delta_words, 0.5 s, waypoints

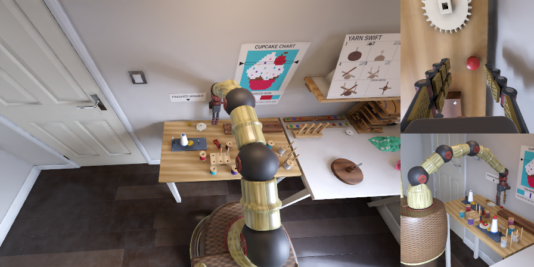R 106 919 765, 0 100 0, -5 0 100, 57. Base. Camera 977, 0 82 57, 100 0 0

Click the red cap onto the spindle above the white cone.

R left 1 down 33 tipaway 0 close 40 B500500500
